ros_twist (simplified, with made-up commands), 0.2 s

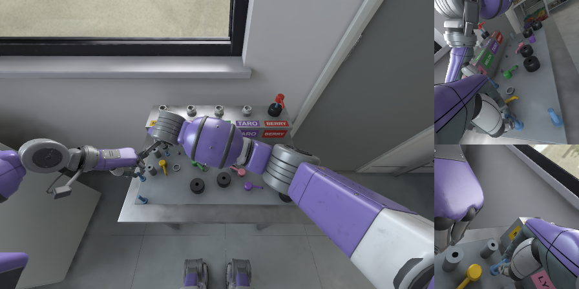R 472 197 76, 2 2 -100, 76 64 3, 0, tips 15 37 124, 16 56 125, 6 44 68, -10 40 59. L 367 264 77, 2 -2 -100, -51 86 -3, 0, tips 15 -37 124, 16 -57 125, 7 -44 68, -10 -40 60. Base. Head 0 55. Camera 157 0 546, 57 0 -82, 0 -100 0

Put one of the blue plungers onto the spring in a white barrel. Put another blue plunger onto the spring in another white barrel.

right_twist: {linear: {x: 0.048, y: -0.062, z: 0.119}, angular: {x: 0.00, y: 0.00, z: 0.00}}
right_gripper: {position: 0.000}
right_thumb: {thumb_x: 0.000, thumb_y: 0.000, thumb_z: 0.000}
right_index: {index_x: 0.000, index_y: 0.000, index_z: 0.000}
right_middle: {middle_x: 0.000, middle_y: 0.000, middle_z: -0.005}
right_ring: {ring_x: 0.000, ring_y: 0.003, ring_z: -0.006}
left_twist: {linear: {x: 0.051, y: -0.008, z: 0.154}, angular: {x: 0.00, y: 0.00, z: 0.21}}
left_gripper: {position: 0.000}
left_thumb: {thumb_x: 0.000, thumb_y: 0.000, thumb_z: 0.000}
left_index: {index_x: 0.000, index_y: 0.000, index_z: 0.000}
left_middle: {middle_x: 0.000, middle_y: 0.000, middle_z: -0.010}
left_ring: {ring_x: 0.000, ring_y: -0.005, ring_z: -0.010}
cmd_vel: {linear: {x: 0.000, y: 0.000}, angular: {z: 0.00}}
head: {pan: 0.00, tilt: 0.00}
